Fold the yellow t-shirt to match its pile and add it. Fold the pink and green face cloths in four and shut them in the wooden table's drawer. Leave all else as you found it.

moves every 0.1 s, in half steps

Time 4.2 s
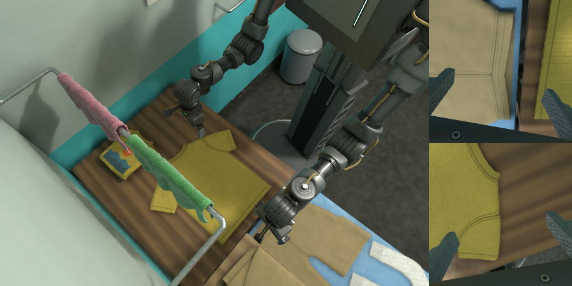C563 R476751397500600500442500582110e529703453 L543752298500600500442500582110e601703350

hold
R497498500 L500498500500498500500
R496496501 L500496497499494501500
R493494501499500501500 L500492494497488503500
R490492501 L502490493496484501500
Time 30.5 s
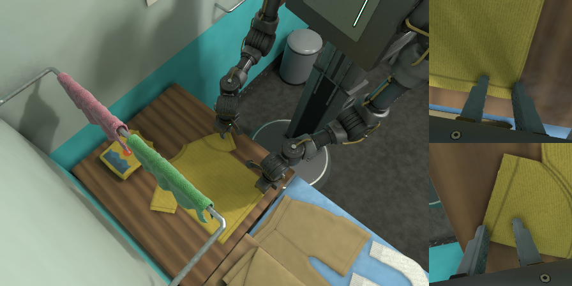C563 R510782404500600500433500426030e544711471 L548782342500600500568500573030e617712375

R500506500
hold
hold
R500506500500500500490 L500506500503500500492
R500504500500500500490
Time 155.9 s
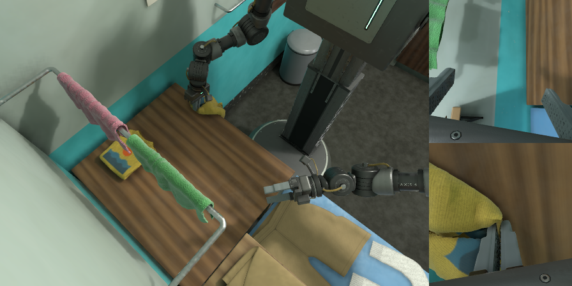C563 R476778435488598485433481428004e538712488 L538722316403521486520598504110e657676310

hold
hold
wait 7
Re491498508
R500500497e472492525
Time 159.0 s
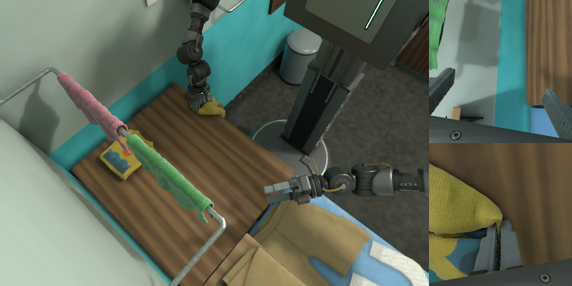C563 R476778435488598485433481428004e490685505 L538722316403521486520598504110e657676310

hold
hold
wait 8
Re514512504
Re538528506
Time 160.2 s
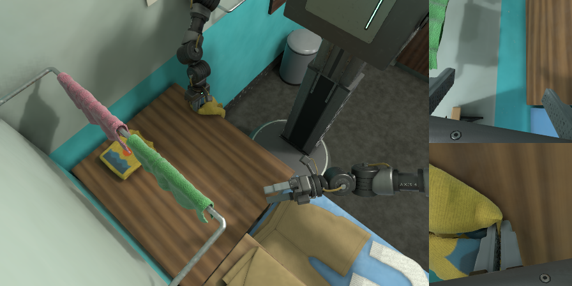C563 R476778435488598485433481428004e491686505 L538722316403521486520598504110e657676310

R501500499e555540507
Re562544503
Re565544498
R499500501e567542494
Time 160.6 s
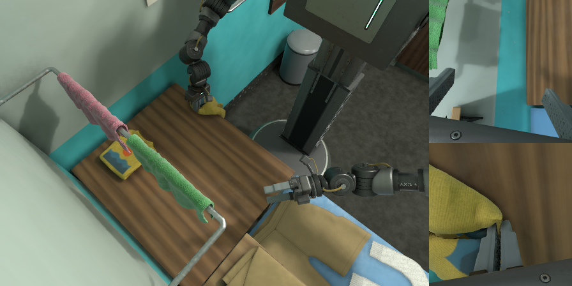C563 R477778435489598484433481428004e504695505 L538722316403521486520598504110e657676310

Re569542487
Re570542480
Re571540474
Re571536468
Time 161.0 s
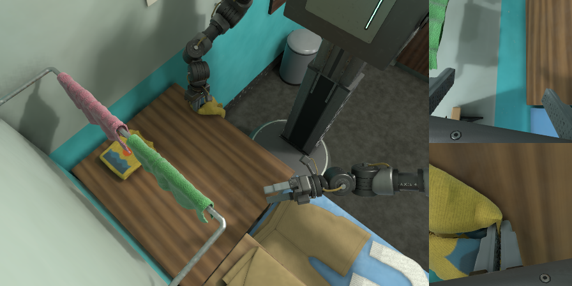C563 R477778435489598484433481428004e518703501 L538722316403521486520598504110e657676310

Re570532464
Re566528460
Re565526458
Re560522456
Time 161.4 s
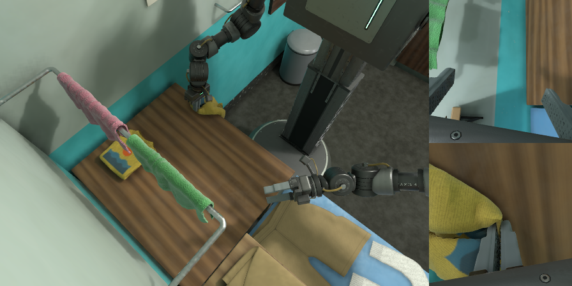C563 R477778435489598484433481428004e532710493 L538722316403521486520598504110e657676310

R500500500e550514463
Re528506480
hold
hold
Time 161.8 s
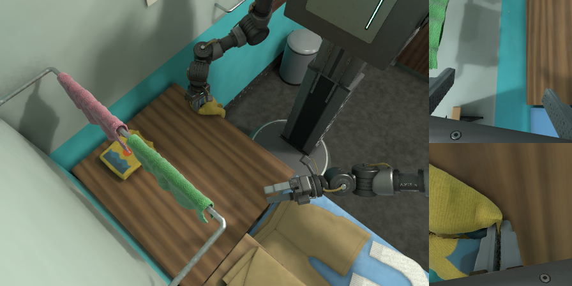C563 R477778435488598485433481428004e539711487 L538722316403521486520598504110e657676310

hold
hold
hold
hold
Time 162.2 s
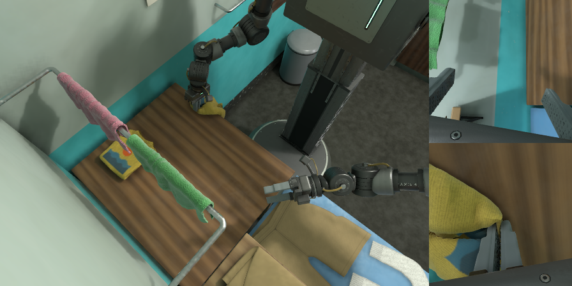C563 R477778435488598485433481428004e539711487 L538722316403521486520598504110e657676310

R493498493500500503500
R487496485
R479492476498500507500
R472490466498502510500
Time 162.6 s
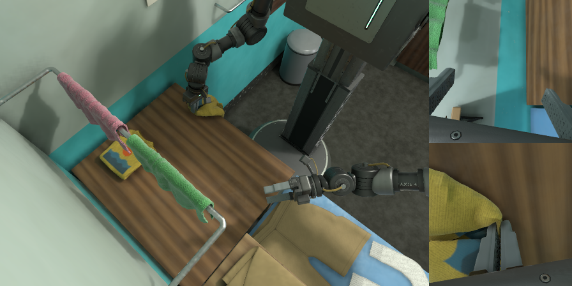C563 R473777431485598484434478428004e536711487 L538722316403521486520598504110e657676310

R471488456498502513500
R473486455498500513500
R482490471500500508500
hold
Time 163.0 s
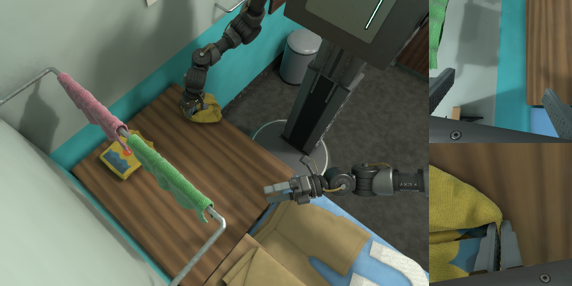C563 R468775424478596484435474429004e530710487 L538722316403521486520598504110e657676310

R500500500499500501500
hold
hold
hold
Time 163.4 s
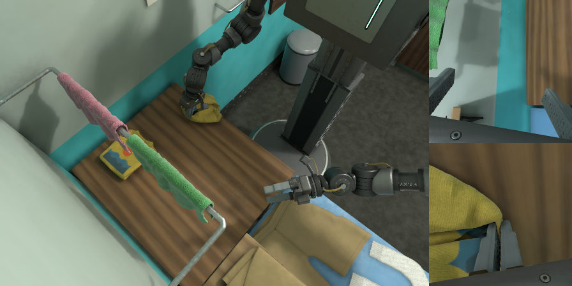C563 R469775424478596484435473429004e530710488 L538722316403521486520598504110e657676310

hold
hold
hold
R493492477498500504500
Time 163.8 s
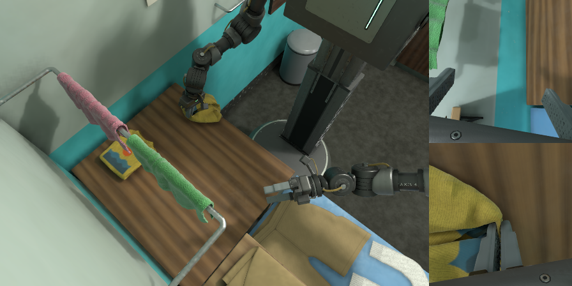C563 R469775424478596484435473429004e530710488 L538722316403521486520598504110e657676310

R485486454497500508500
R486482443497500505500
R495484443496500501500
R503484441494500500500
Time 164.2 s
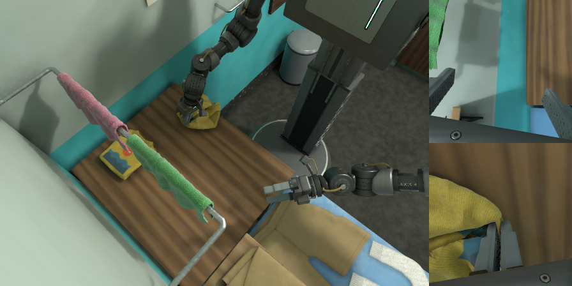C563 R466771412475595481436469430004e526710483 L538722316403521486520598504110e657676310

R510486442494498500500
R517486444494498500500
R520488447493500498500
R521490452
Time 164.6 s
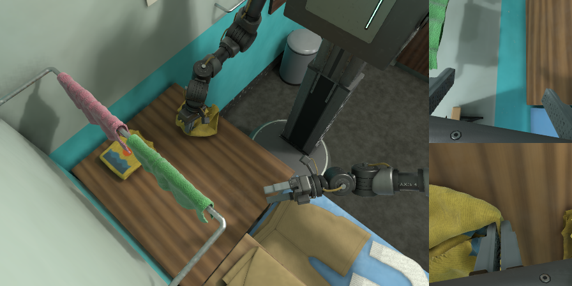C563 R470769400476594477436466431004e525710476 L538722316403521486520598504110e657676310

R521490457496500498500
R517492468
R514494479
R506498489
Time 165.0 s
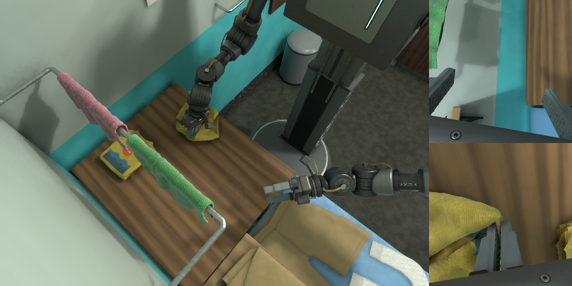C563 R473767394476594476436466431004e526710473 L538722316403521486520598504110e657676310

R502498496
hold
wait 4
R505502493500498500500
R508502485
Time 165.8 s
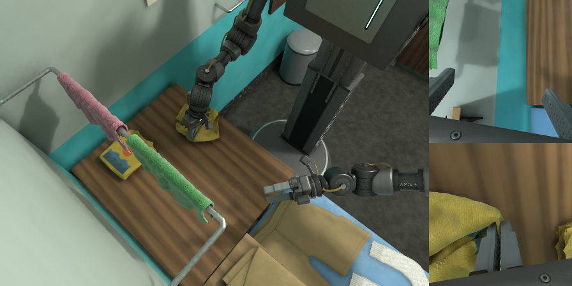C563 R473767393476594476436466431004e525710472 L538722316403521486520598504110e657676310

R513504475499496499500
R516504467500496497500
R523506457500496497500
R528508451499494496500
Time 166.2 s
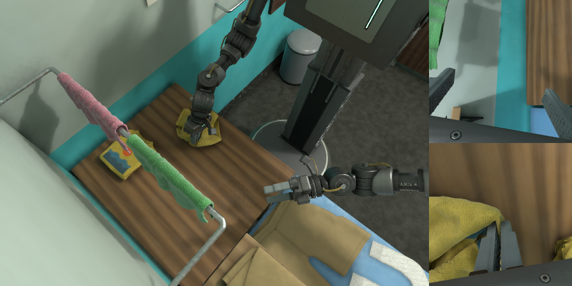C563 R477768386478594475438467429004e524709467 L538722316403521486520598504110e657676310

R531508451499494496500
R532508452500494497500e506498462
R534508451500494497500
R535508452499492496500
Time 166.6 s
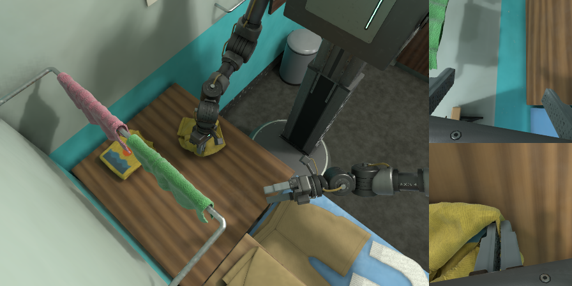C563 R484770376482595474440469426004e525709459 L538722316403521486520598504110e657676310

R536506454500494497500
R538508455500494497500
R538508455500494497500
R538508458500494497500
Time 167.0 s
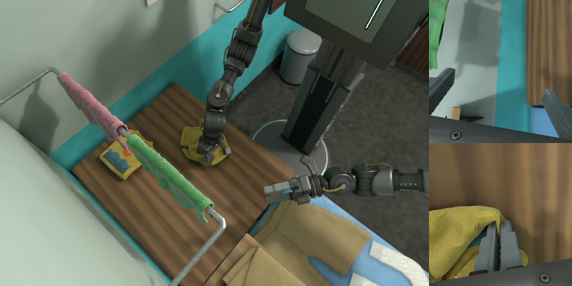C563 R491772366485595474443470424004e525707452 L538722316403521486520598504110e657676310

R541508455500494497500
R540508458500494497500
R540508458500496497500
R539508460502496496500
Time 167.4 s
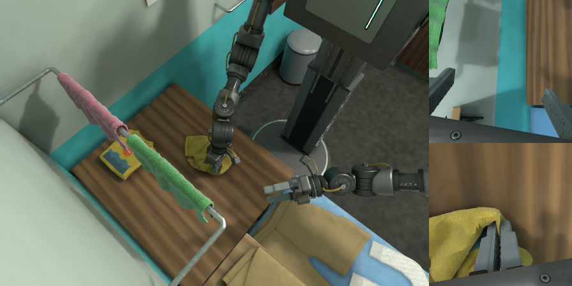C563 R500774357488596473445471421004e527706444 L538722316403521486520598504110e657676310

R536508465502496496500
R530506470500496497500
R524504479
R516502485500498500500
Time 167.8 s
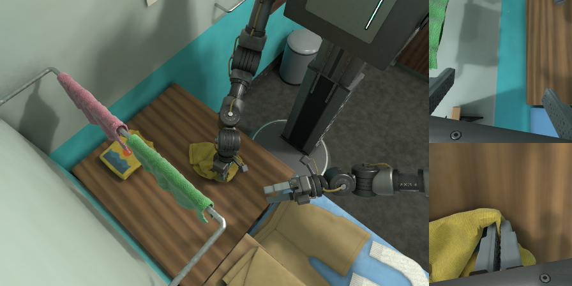C563 R506775350491596474447473420004e528703438 L538722316403521486520598504110e657676310

hold
hold
R500500500
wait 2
R500500500500500500529
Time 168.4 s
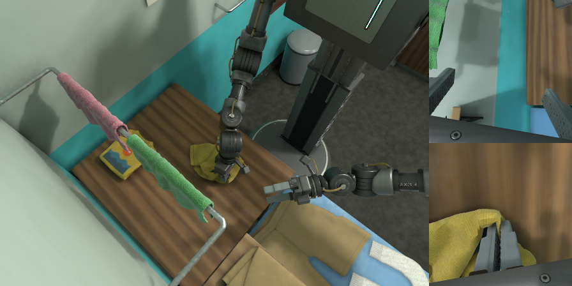C563 R507776349491596474447473419004e528703437 L538722316403521486520598504110e657676310

hold
hold
hold
hold
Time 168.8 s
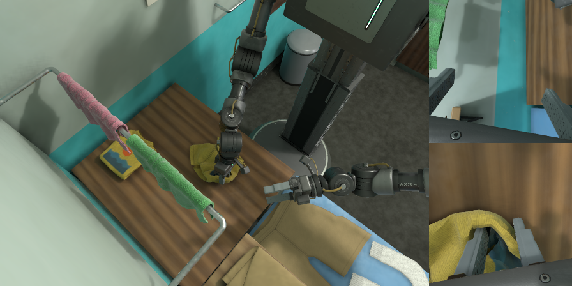C563 R507776349491596474447473419033e528703436 L538722316403521486520598504110e657676310

hold
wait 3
R501490501500498500500
R499480501
R497468503503498500500
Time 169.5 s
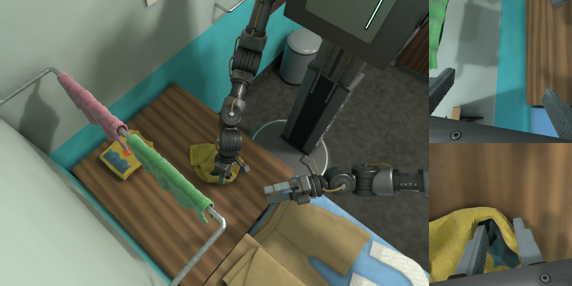C563 R507773349491596474448473419033e528703437 L538722316403521486520598504110e657676310

R496458504
R491446508506496500500
R484444515508492500500
R470454527510486502500
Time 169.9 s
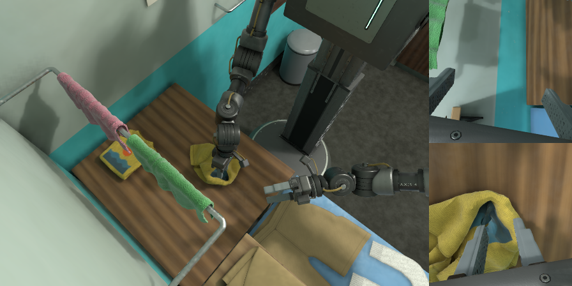C563 R504762352492597478452477415033e529704438 L538722316403521486520598504110e657676310

R461470540510484502500
R453482550510484502500
R452488551508486500500
R452492551507486502500
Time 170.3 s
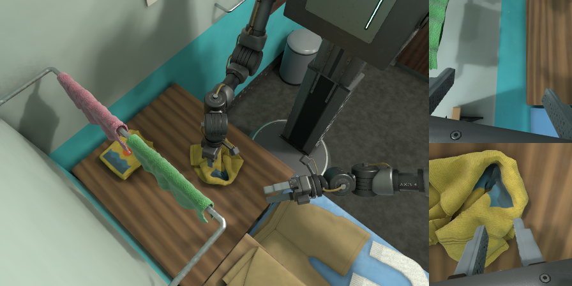C563 R495758362493598483462482409033e528705440 L538722316403521486520598504110e657676310

R452494551508486503500
R452496554510484502500
R452500554510484499500
R455508554511482498500
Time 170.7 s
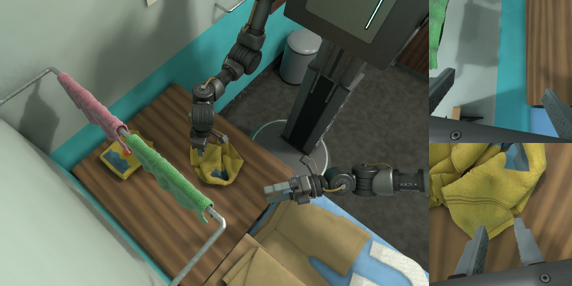C563 R485758374494599489473488404033e527705442 L538722316403521486520598504110e657676310

R456516553510482496500
R458524552510482496500
R461530549512482495500
R467530544510486496500e474496513
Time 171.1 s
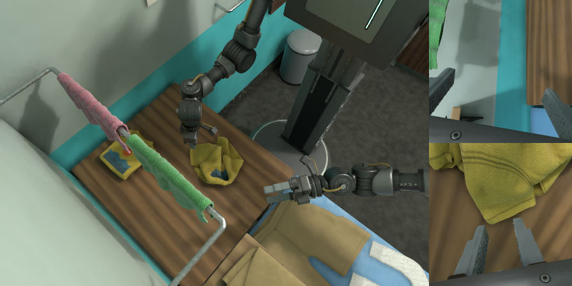C563 R476763384499600497486496401033e522704444 L538722316403521486520598504110e657676310

R474526534507488496500
R482520525504490499500
R485514516503494500500
R494508508
